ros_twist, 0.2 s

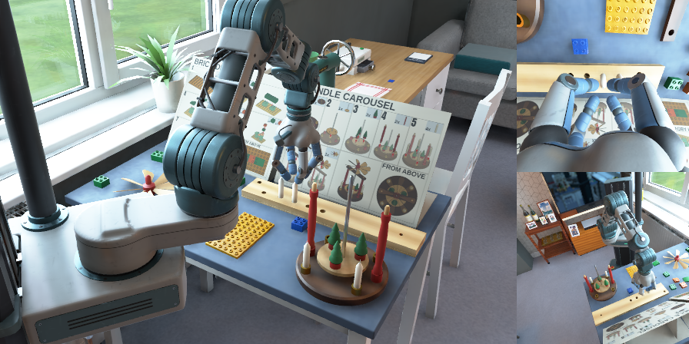R 537 242 109, 0 0 -100, 16 99 0, 26, tips 0 -23 157, 23 0 157, 0 23 157, -22 0 157. Base. Camera 13 -764 757, 33 80 -50, 92 -38 0

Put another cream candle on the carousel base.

twist: {linear: {x: 0.000, y: 0.000, z: -0.105}, angular: {x: 0.00, y: 0.00, z: 0.00}}
gripper: {position: 0.026}
thumb: {thumb_x: 0.000, thumb_y: 0.000, thumb_z: 0.000}
index: {index_x: 0.000, index_y: 0.000, index_z: 0.000}
middle: {middle_x: 0.000, middle_y: 0.000, middle_z: 0.000}
ring: {ring_x: 0.000, ring_y: 0.000, ring_z: 0.000}
cmd_vel: {linear: {x: 0.000, y: 0.000}, angular: {z: 0.00}}
